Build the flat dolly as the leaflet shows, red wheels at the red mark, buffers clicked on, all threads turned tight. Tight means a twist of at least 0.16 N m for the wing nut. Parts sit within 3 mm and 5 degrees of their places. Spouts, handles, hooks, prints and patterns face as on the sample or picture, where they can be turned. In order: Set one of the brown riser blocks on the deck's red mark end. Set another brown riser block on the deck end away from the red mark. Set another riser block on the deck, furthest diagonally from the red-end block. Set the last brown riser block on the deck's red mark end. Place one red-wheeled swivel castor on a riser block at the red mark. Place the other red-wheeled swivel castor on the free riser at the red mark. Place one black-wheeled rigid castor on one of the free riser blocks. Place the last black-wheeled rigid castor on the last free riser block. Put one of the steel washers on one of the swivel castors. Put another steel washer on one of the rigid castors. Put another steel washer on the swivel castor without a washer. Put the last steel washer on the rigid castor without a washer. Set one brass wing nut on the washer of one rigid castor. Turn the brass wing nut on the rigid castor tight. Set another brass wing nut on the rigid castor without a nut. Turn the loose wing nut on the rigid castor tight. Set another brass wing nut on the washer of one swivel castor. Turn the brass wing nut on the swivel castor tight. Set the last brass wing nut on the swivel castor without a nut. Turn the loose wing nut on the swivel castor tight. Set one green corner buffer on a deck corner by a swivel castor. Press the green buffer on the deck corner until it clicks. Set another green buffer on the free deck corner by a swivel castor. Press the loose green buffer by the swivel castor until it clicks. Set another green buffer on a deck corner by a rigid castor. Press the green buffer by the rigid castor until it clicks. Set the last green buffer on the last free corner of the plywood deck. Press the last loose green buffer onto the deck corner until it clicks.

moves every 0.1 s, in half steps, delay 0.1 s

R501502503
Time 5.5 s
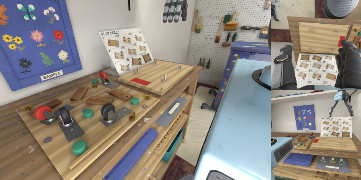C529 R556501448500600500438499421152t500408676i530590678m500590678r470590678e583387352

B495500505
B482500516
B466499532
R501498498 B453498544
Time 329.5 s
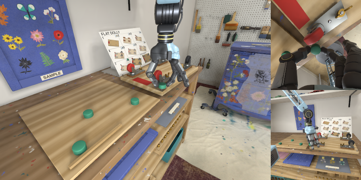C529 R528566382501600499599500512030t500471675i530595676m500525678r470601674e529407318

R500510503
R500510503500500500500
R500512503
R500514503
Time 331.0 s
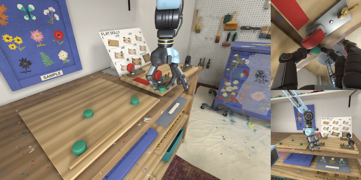C529 R528570382500600499599500512034t500470676i530595676m500527678r470601674e527409321

Rt500498500i500502499m500502500r500501499
Rt500494500i500507497m500507500r500506497
Rt500493500i500518490m500507500r500513492
Rt500496500i500520488m500505500r500517488
Rt500499500i500519487r500513490
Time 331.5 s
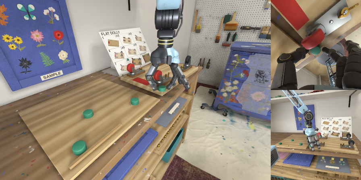C529 R528570382500600499599500512045t500464676i530606670m500533678r470610669e527409321

R499502502i500514490r500509493
R499498502i500509493r500509492
R500486503i500505496r500509492
R500474503r500505496
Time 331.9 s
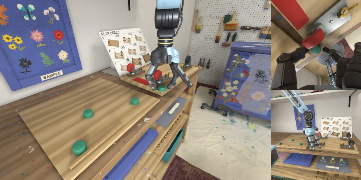C529 R528569382500600499599500512046t500464676i530623659m500534678r470619662e527409321

R508464503i500502499
R517460504r500504496
R530468506
R539482508
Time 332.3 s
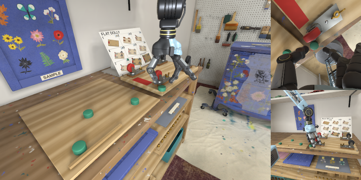C529 R531560382500600500599500512046t500464676i530625657m500534678r470624658e532404316

R534500507
R523514506
R512526504
R505532503
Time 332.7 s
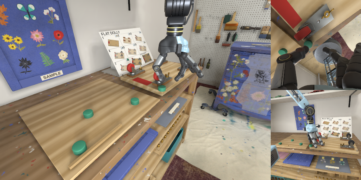C529 R537561383500600499599500512046t500464676i530625657m500534678r470625657e534403318

R500528503
R500518503
R500514503
R500516503
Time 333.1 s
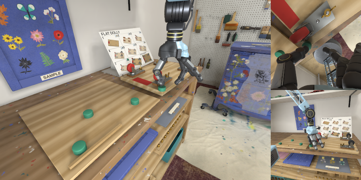C529 R537565383500600499599500512046t500464676i530625657m500534678r470625657e533405321

R500518503
R500522503
R500526503
R500530503t500499501
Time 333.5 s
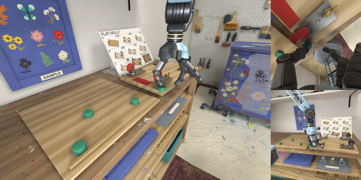C529 R536566383498600499599502512045t500465675i530625657m500534678r470625657e534405323

R503534502
R503536502t500498502
Rt500497503
hold
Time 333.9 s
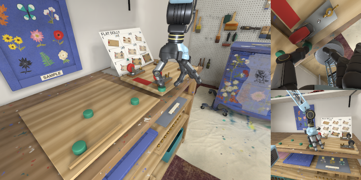C529 R536566383496600499599504512044t500466674i530625657m500534678r470625657e535405325

Rt500497504
Rt500496504
Rt500494504m500502500
R503526502t500489504m500505500
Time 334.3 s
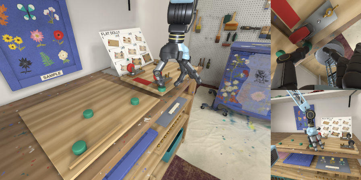C529 R536566383495600499599505512044t500466675i530625657m500534678r470625657e536404325

R503514502t500488504
R500502503t500488503
R497492500t500488502
R496488499500498493500
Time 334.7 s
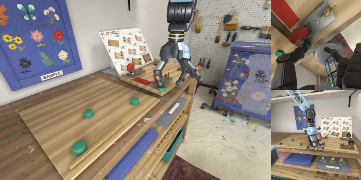C529 R537565383497600499599503512058t500457678i530625657m500538678r470625657e535404324

R491488499501496496500t500502498
R476484493501486498500t500505498
R452472481501474498500t500506498
R427456468500458500500
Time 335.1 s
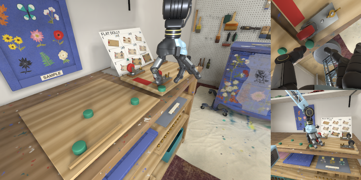C529 R533561381499600500598501519058t500457677i530625657m500538678r470625657e534403318

R402450458498446499500
R385456451498436499500
R376468447500432500500
R374482446500430500500e495490416
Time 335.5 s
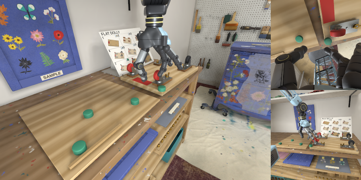C529 R513551371500600500583500556056t500459676i530625657m500538678r470625657e537398306

R374494446500430500500e483500427
R373508445500430500500e475510438
R374516446499430502500e468518448
R376530447499430502500
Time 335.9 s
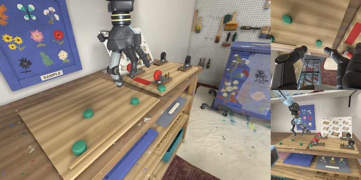C529 R486549359501600501545499589056t500459676i530625657m500538678r470625657e534398298

R376544447499430502500
R386558450499436502500
R401564457499444502500
R426562470499458502500
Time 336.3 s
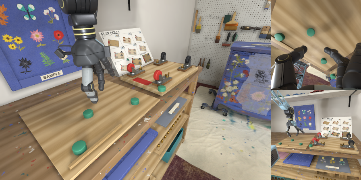C529 R459560347501600500493500600056t500459676i530625657m500538678r470625657e521408297

R449552482499474502500
R476538493499488502500
R491522499
R500510503
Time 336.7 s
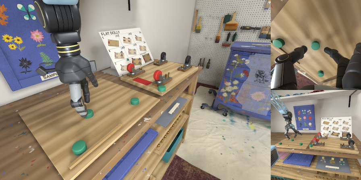C529 R452567344501600500480500598056t500459676i530625657m500538678r470625657e516413299

R502506504499500502500
hold
hold
R504512501502500501500t500501500
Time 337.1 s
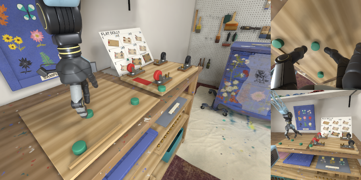C529 R452568344500600500480500598056t500459676i530625657m500538678r470625657e515414300

R506520499t500504500m500496500
R506528499t500505500m500495500
R503530502t500505500
R502528504t500505500m500495500
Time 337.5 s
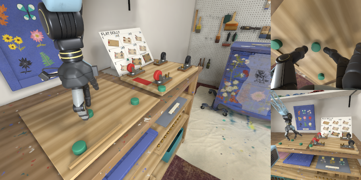C529 R453571343500600501480499598050t500462676i530625657m500535678r470625657e515415300

R500520503t500505500m500495500
R500512503t500506500m500495500
Rt500506500m500495500
Rt500506500m500495500
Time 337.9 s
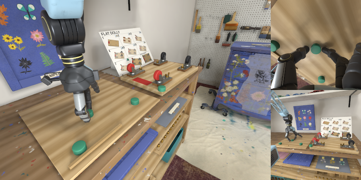C529 R453574343500600500480500598040t500467676i530625657m500530678r470625657e513416301

Rt500506500m500495500
Rt500506500m500495500
Rt500503499m500497499
R500506503t500507498i500497503m500491497r500495504
Rt500511496i500493506m500484494r500493506
Rt500512496i500493506m500483494r500493506
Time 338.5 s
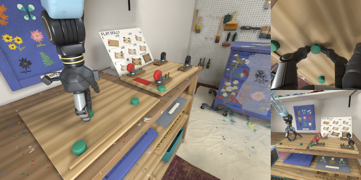C529 R453574343500600500480500598032t500470676i530625657m500526678r470624657e513416301

Rt500512496i500492506m500482494r500492506
Ri500492506r500492506
Ri500492506r500492506
R500502503i500492505r500492505
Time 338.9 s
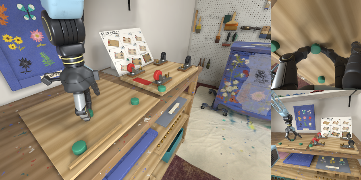C529 R453574343500600500480500598030t500472676i530615665m500525677r470615665e513417301

R500498503i500492505r500492505
R500492503i500492505r500492505
R502490504500498500500i500492505r500492505
R503488510500492500500i500493504r500492504
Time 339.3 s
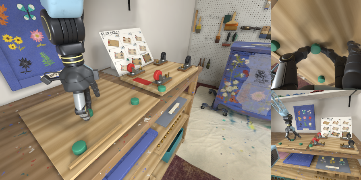C529 R453574343500600501480499598030t500472675i530606671m500525677r470605671e513416301

R506480523500480500500
R510468538500466500500r500496502
R516458558498448499500i500498500r500496502
R518452571498434499500
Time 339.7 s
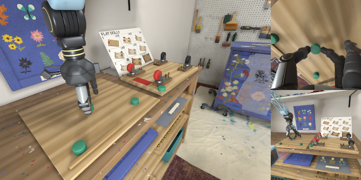C529 R454569347500600501467499594030t500472675i530599675m500525677r470597675e517413303

R520458583501424498500i500498501r500498501
R522468587501420498500i500497501
R522484587500418500500e517494531
R523496589500418500500
